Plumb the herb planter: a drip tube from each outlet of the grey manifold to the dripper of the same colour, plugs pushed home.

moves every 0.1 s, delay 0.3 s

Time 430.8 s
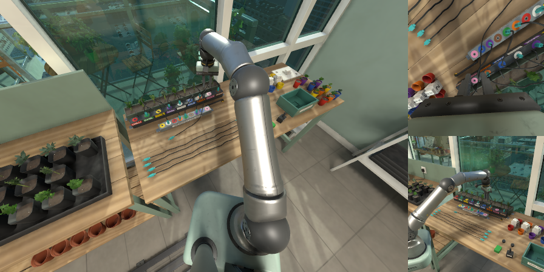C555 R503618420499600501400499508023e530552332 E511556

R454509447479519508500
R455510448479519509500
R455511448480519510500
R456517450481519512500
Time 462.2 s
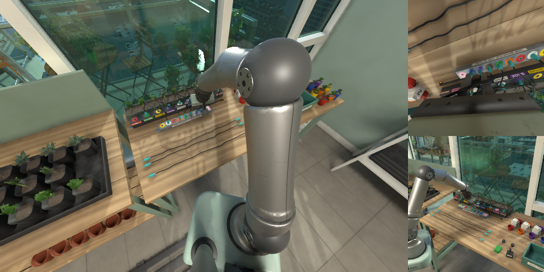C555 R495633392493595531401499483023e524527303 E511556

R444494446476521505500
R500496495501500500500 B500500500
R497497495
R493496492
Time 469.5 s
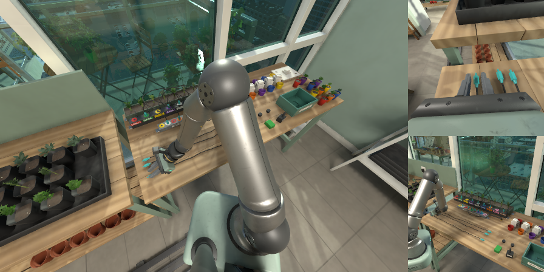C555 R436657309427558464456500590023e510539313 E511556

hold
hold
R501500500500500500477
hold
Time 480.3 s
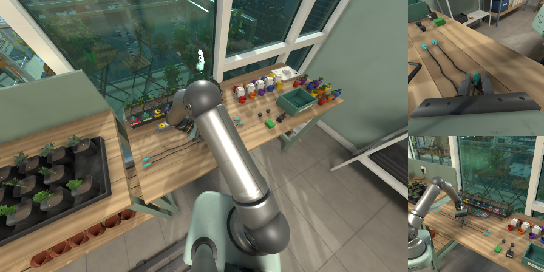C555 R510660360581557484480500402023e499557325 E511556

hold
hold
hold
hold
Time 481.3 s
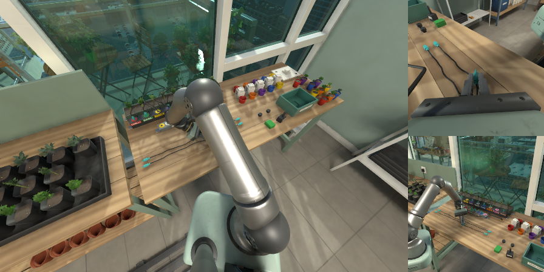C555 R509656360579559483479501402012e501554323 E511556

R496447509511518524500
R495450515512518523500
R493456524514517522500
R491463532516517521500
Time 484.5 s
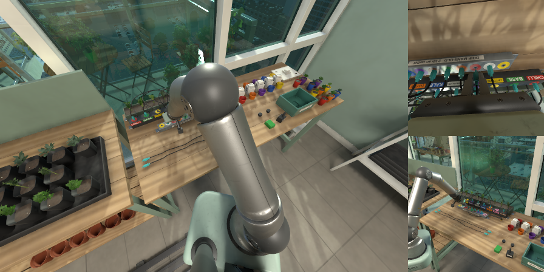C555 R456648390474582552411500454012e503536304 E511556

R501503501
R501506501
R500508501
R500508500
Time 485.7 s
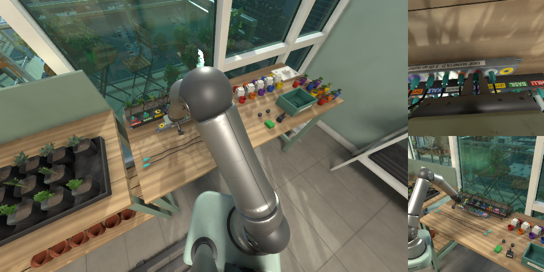C555 R455653391474582551411500454012e501539308 E511556

R500497500501500500500
hold
hold
R500500500500500500500
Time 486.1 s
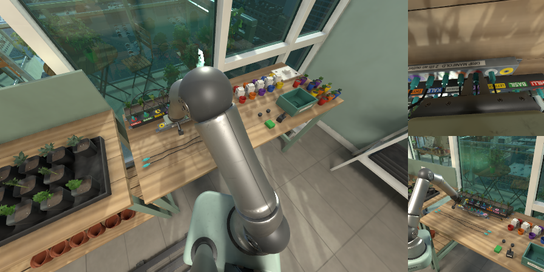C555 R456653390474582551411500454012e501538306 E511556

hold
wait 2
R500500500500500500511
hold
hold
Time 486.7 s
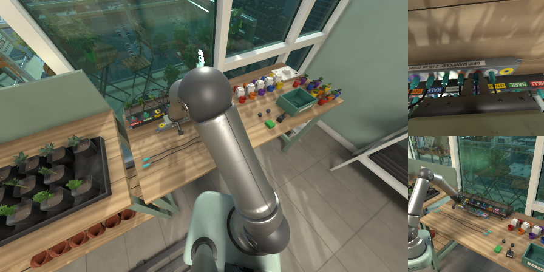C555 R456653390474582551411501454012e501539306 E511556

hold
R500500499
R502495497
R503488494500501500500
R505479487497504499500
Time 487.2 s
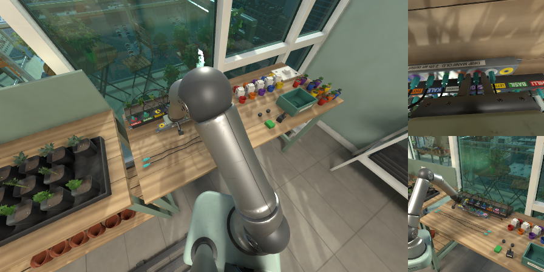C555 R456653390474582551411501454023e501539306 E511556

R506471479493509497500
R505470475487515495500
R501473472481519494500
R496477470478522494500
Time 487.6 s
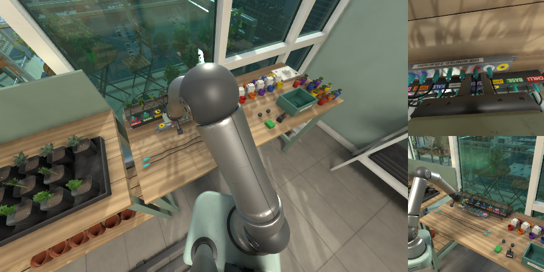C555 R457646386477584550409500458023e502535302 E511556

R491481468477523496500
R486488468477523498500
R482493467476523500500
R478497467476522502500
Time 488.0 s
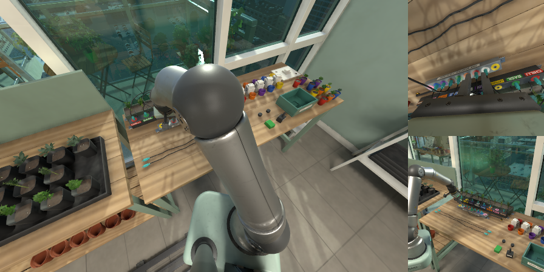C555 R457634373496596528401499487023e501530293 E511556

R477500469477522504500
R476502469477523506500
R475503470478523508500
R475504470479522510500
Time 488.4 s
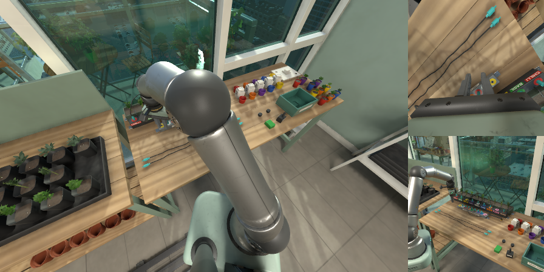C555 R448631359498600493402499522023e498534296 E511556

R476506470480523512500
R476509471481523514500
R477512472482523516500
R479519476484523517500
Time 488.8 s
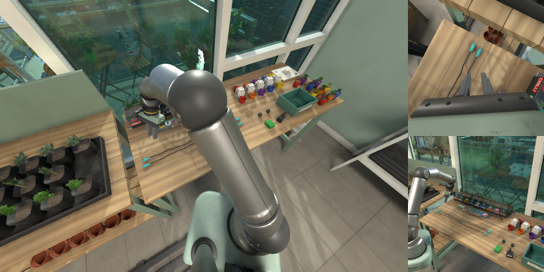C555 R437633345478591466416500554023e498537301 E511556

R483526480486522518500
R489531486489519515500
R494533492492515511500e501517522
R497527496496509507500
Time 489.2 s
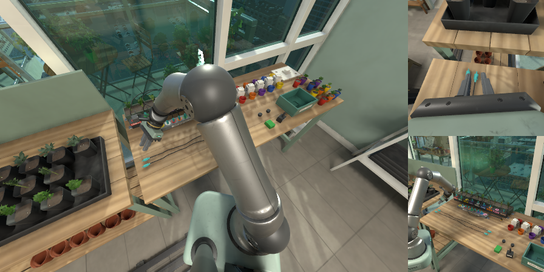C555 R427639334444571458440499580023e502537305 E511556

R499518499499503503500
R501508500
R500503500
hold
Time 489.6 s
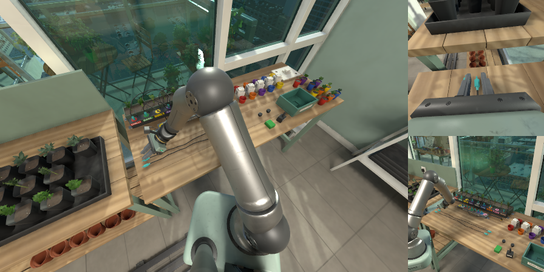C555 R425651331427558464455500590023e503543314 E511556

hold
R500505500
R500511500
R500515500
R500515500
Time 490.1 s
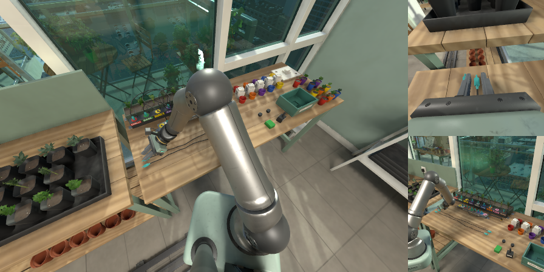C555 R425653331427558464455500589023e503544315 E511556

R500512500
R500507500
hold
hold
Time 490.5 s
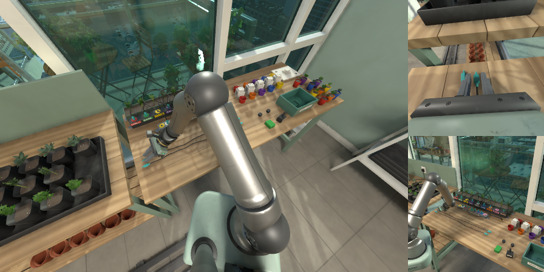C555 R425659331427558463455500589023e502548318 E511556

R500500500500500500477
hold
hold
hold
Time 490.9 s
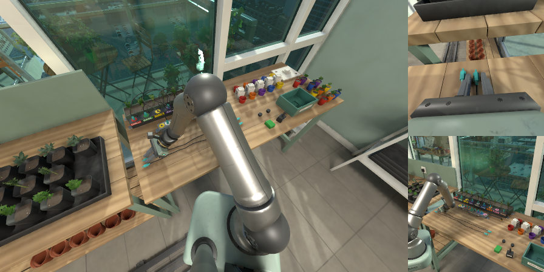C555 R425660331427558463455500589023e501549319 E511556

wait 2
R500491500
R500480501501498498500
R499465501504492493500
R497453502508485488500
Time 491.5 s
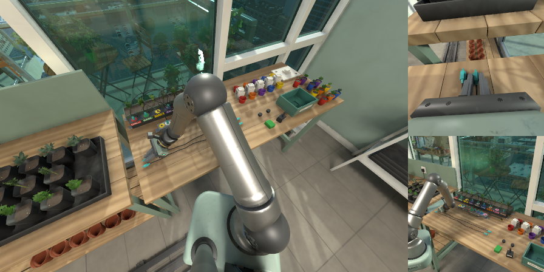C555 R425660330427558463455500589013e501549319 E511556

R497447504511481485500e492476461
R498447509513479483500
R498449517515478484500
R499454526517478485500
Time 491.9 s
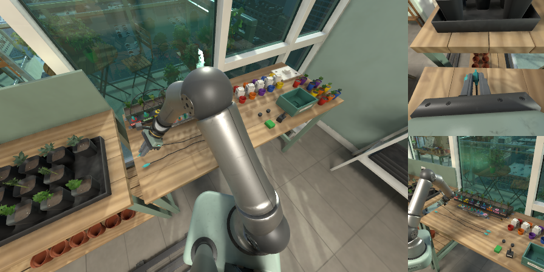C555 R424643332441569458442499581013e502540309 E511556

R500463535518478487500
R500472541519478488500
R501481545519478490500
R502488547520478492500
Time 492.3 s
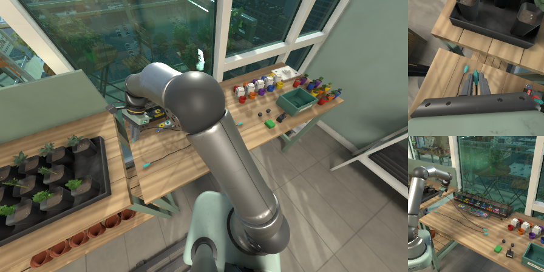C555 R423621340474589464418499557013e496536299 E511556

R503492548521479494500
R503492547522479496500
R503493547522478497500
R504494547522477499500
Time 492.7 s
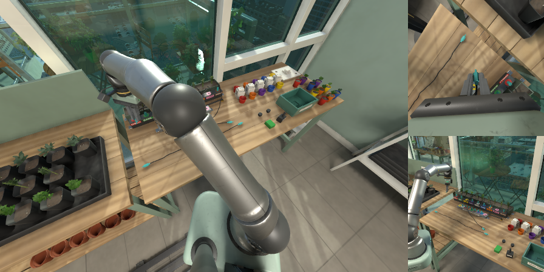C555 R425613361496599487404500527013e489544302 E511556

R504497547522478501500
R505501546522478503500
R505512543522478506500
R505523539521478507500
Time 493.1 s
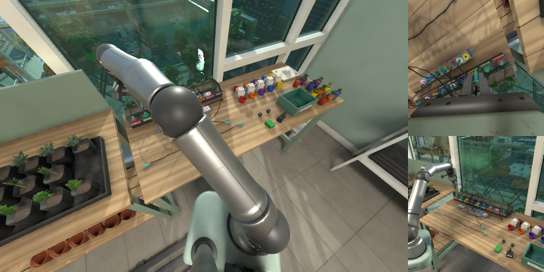C555 R427610382499598520400500494013e487546303 E511556

R503536529517482506500
R500548519512487505500
R499552510506493504500
R499549506
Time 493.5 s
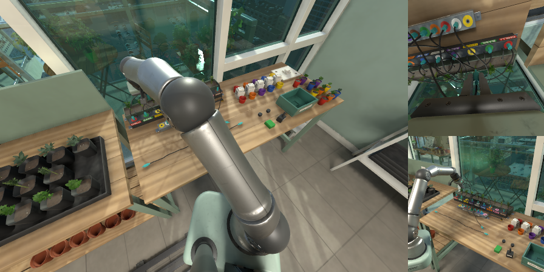C555 R429616400481586547407500462013e493542303 E511556

R500538504
R503527503
R505515503
R504507502
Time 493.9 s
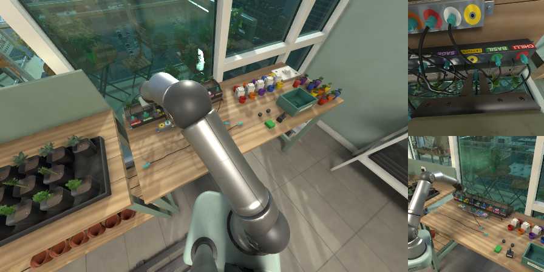C555 R428637404473582551411500454013e492547309 E511556

R502502501
R501501500
hold
hold
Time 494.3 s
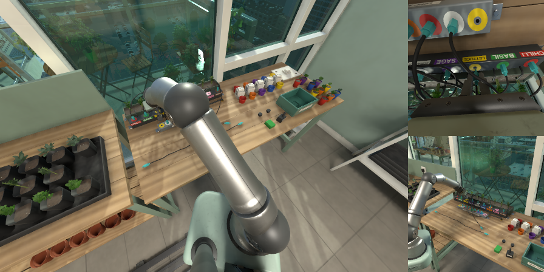C555 R430643406473582551411500454013e491550312 E511556

hold
hold
hold
hold
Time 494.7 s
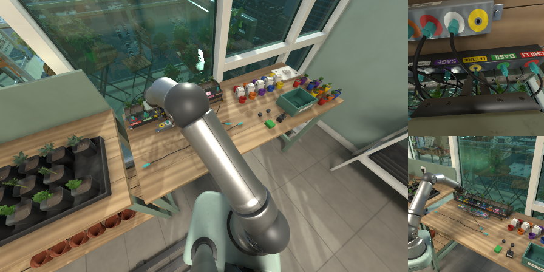C555 R430643406473582551411500454013e491550312 E511556

R500501500
R500503500
R500505500
R500507500
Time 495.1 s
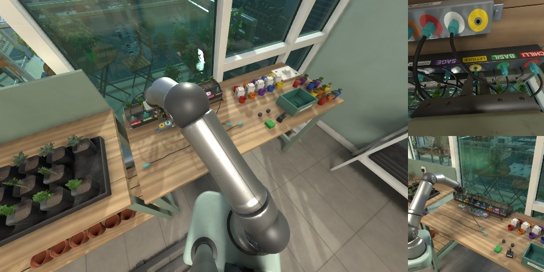C555 R430643406473582551411500454013e491550312 E511556

R500512500499500499500
R500517499498500498500
R501522498496500498500
R501527497495500498500
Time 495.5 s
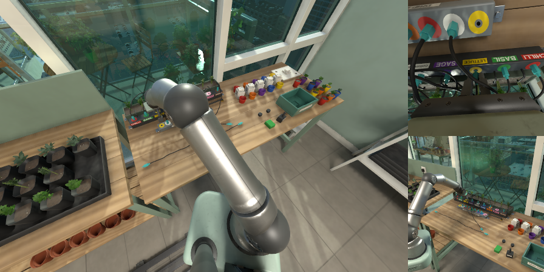C555 R430645406473582551411500454013e490551312 E511556

R502526497
R502520497
R501510498498500498500
R500499500501500500500
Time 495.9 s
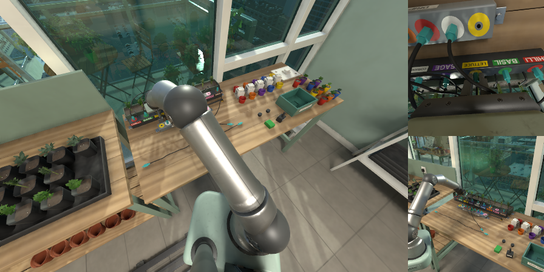C555 R429648406473582551411499454013e489553314 E511556

R499496500
hold
hold
hold
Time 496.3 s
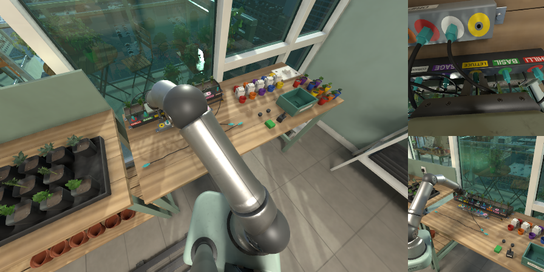C555 R430647406473582551411500454013e490552313 E511556

hold
hold
R500500500500500500500
hold
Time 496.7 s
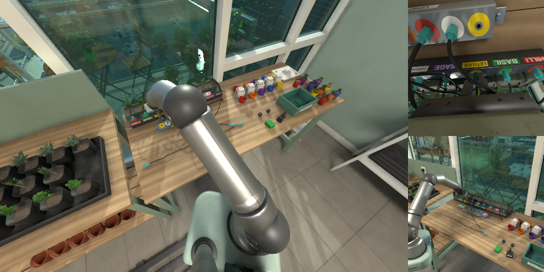C555 R430647406474582551411500454013e490552313 E511556

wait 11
R500500500500500500510
hold
hold
hold
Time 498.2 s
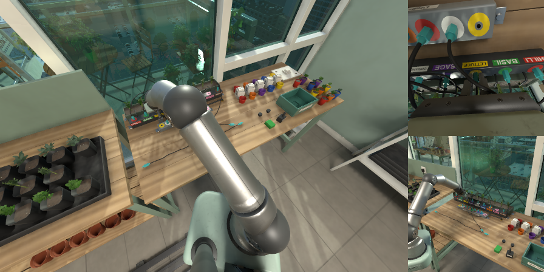C555 R430647406474582551411500454013e490552313 E511556

R500497500
R501490499501500500500
R501479497500499500500
R503466494497497499497
R507454494494494497500
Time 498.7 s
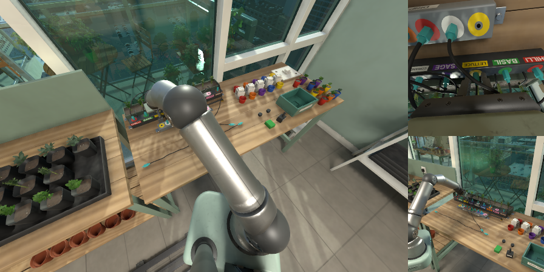C555 R430647406474582551411500454023e490552313 E511556

R511448492491491494500
R519449491488489492500
R532456490486487490500
R545467490486487489500
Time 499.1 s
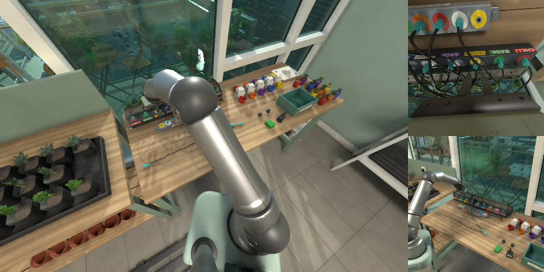C555 R431633404473585546413500450020e496545311 E511556

R555481491487487489500
R561494492487486488500
R564502493487486487500
R565506493488486486500
